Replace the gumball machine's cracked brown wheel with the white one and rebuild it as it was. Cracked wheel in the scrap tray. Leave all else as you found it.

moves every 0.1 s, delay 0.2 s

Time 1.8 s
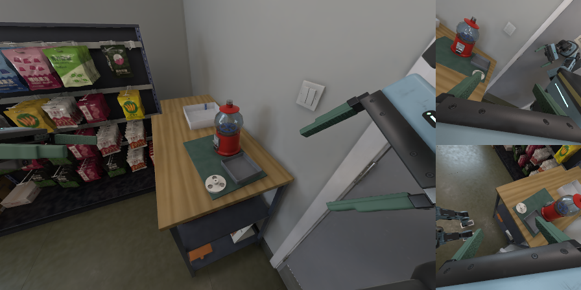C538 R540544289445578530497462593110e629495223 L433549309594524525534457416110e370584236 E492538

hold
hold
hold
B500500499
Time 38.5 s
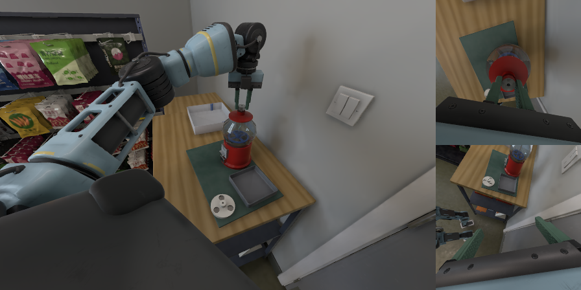C540 R572543241484578561566462565110e584494131 L524566379500600500600500504028e461529340 E539540

L500500501500444499500
L500500501501444499500
L500500501501443499500
L500499501501445499500e500495500
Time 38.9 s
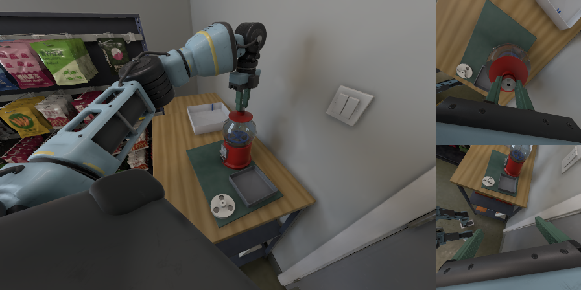C540 R572543241484578561566462565110e584494131 L524566379500600500564500577028e461529340 E539540

L500498500500452500500
L500497500500463500500
L500497500501478500500
hold
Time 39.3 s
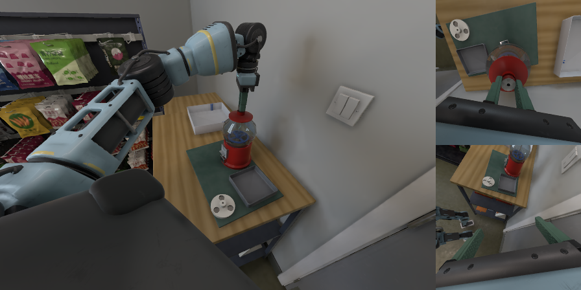C540 R572543242484578561566462565110e584494131 L524567380500600500491500600028e461528340 E539540

hold
hold
L500497500501515500510
L500497500501530500509
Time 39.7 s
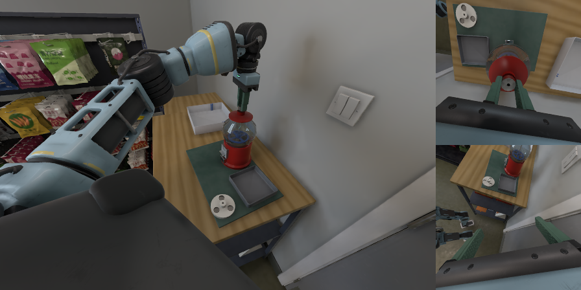C540 R572543241484578561566462565110e584493131 L524567379500600500472500596028e461528340 E539540

L500500500500543500500
L500502500500552501500
L500502501500556501500
L500501500500557501500
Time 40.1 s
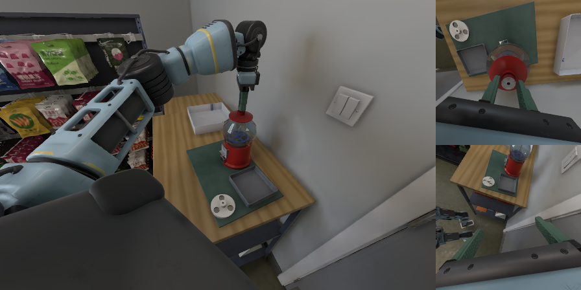C540 R572543242484578561566462565110e584494131 L524566380500600500511500599037e461528340 E539540

L500500499500557500500
L500500499500556500500
L499501500500556500500
L500501501501556501500
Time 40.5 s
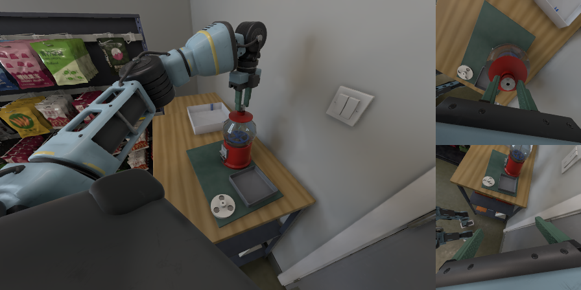C540 R572543242484578561566462565110e584494131 L524566380500600500581500559037e461529340 E539540

L500500501501557500500
L500500500500557500500
L500500500500556501500
L500500500500556501500e501497499
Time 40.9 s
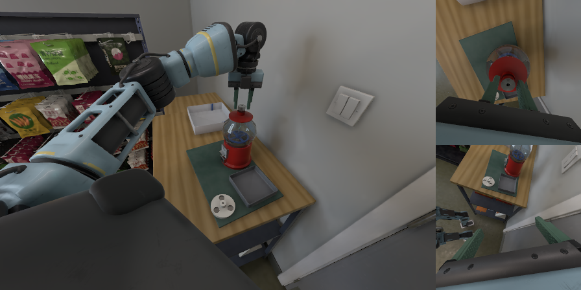C540 R572543242484578561566462565110e584493131 L524566380500600500598500479037e461530340 E539540

L500500500500556500500
L500500500500556500500
L500501500500557500500
L500500500500556500500
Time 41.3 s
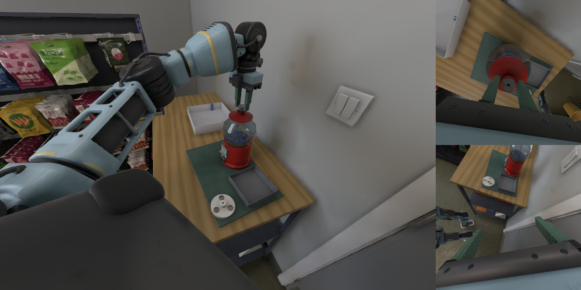C540 R572543241484578561566462565110e584494131 L524566380500600500551500414037e461530340 E539540

L500500500500556500500
L500500500501556501500
L500501500501556501500
L500500500500556500500
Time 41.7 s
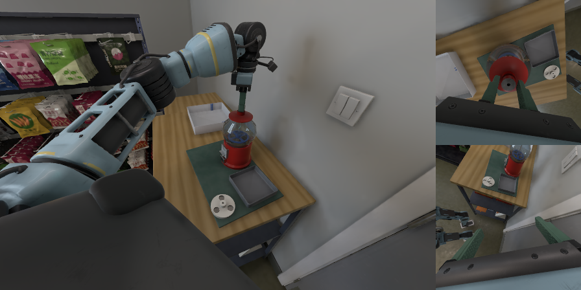C540 R572543241484578561566462565110e584494131 L524566380500600499470500405037e461530340 E539540

L500500500500557500500
L500500500500557501500
L500501500500556501500
L500501500500556501500
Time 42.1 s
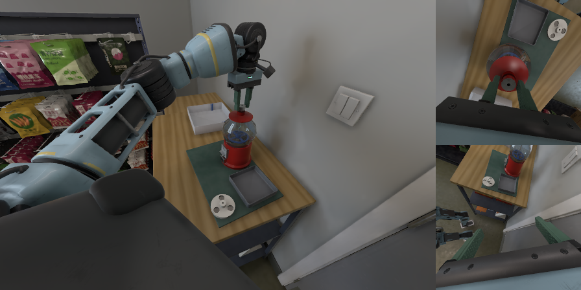C540 R572543241484578561566462565110e584494131 L524566380500600500409500459037e461531340 E539540

L500500500500556500500
L500500500500555500500
L500500500500547501500
L500500500500534501488
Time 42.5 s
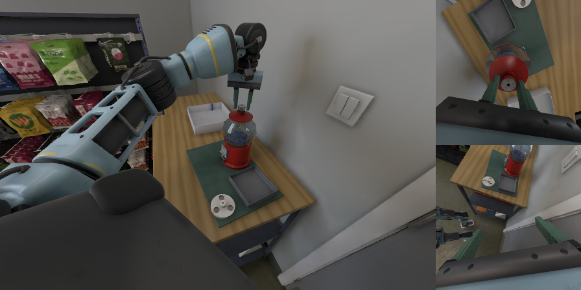C540 R572543241484578561566462565110e584494131 L524567380500600500408500540037e461532340 E539540

L500500500500507500500
L500500500500479500500
L500500500500459500500e500495499
L500500500500448499500
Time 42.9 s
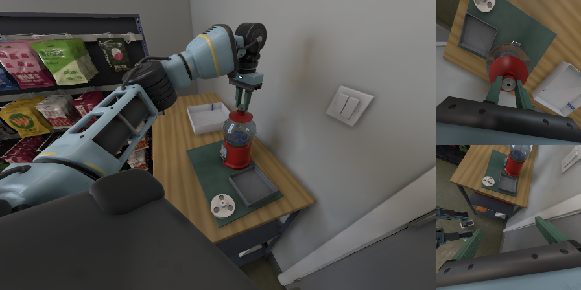C540 R572543241484578561566462565110e584494131 L524567380500600500435500576028e462532340 E539540

L500500500500445499496
L500500500500443499500
L500500500500444499500
L500500500500444499500
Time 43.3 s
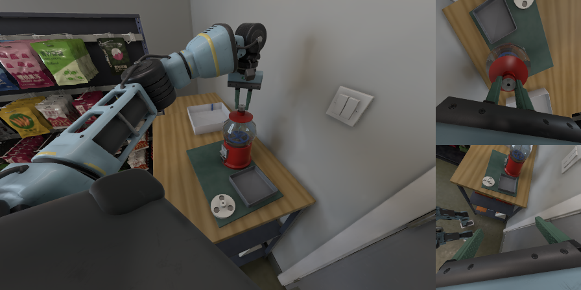C540 R572543242484578561566462565110e584493131 L524567380499600500401499516028e462531340 E539540

L500500500500444499500
L501500500500443499500
L501500500501443499500
L501500500501444499500
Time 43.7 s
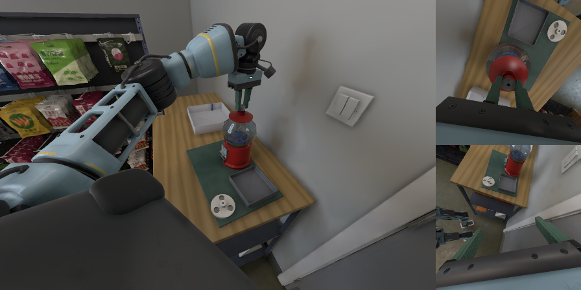C540 R572543242484578561566462565110e584493131 L524567380499600499422499438028e462531340 E539540

L501500500501444499500
L501500500501443499500
L501500500501443499500
L501500500501443499500e497496500
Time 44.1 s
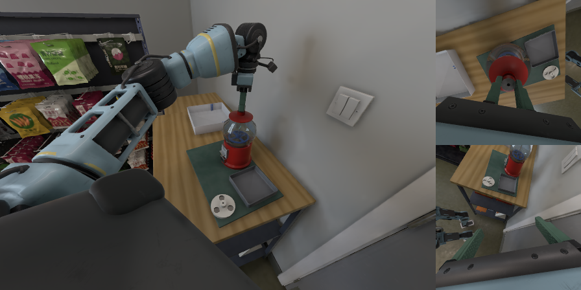C540 R572543242484578561566462565110e584493131 L524567380499600499493499400028e462531340 E539540

L501500501501443499500
L501500501501444499500
L501500501501444499500
L501500501501443500500
